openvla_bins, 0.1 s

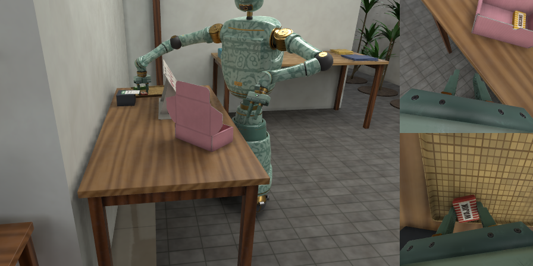R -398 -283 2212, -1 92 39, 85 -20 49, 47. L 267 -86 1615, -35 94 -3, -75 -26 60, 32. Base. Camera 641, 1 -92 -40

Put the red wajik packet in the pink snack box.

128 121 125 128 128 128 101 128 128 128 128 128 128 75 128 128 128
